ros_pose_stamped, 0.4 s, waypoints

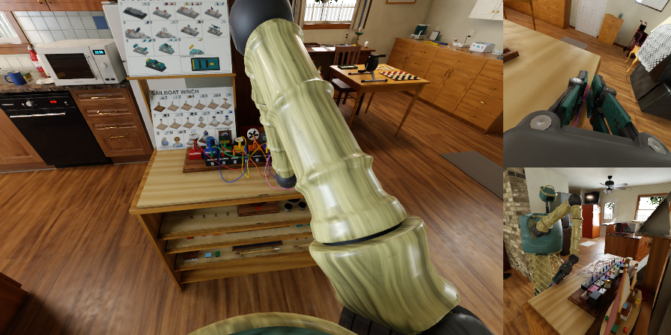R 494 -636 41, -21 -91 -36, -97 23 -1, 11. Base. Head -29 39. Camera 124 -42 620, 67 -38 -64, -49 -87 0
pose: {position: {x: 0.4942, y: -0.6360, z: 0.0415}, orientation: {x: 0.510, y: -0.646, z: 0.356, w: 0.442}}
gripper: {position: 0.0109}
base: {forward: 0.0000, left: 0.0000, turn_left: 0.000}
head: {pan: -0.514, tilt: 0.689}

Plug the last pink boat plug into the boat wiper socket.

pose: {position: {x: 0.5426, y: -0.6421, z: 0.1004}, orientation: {x: 0.474, y: -0.787, z: 0.265, w: 0.294}}
gripper: {position: 0.0003}
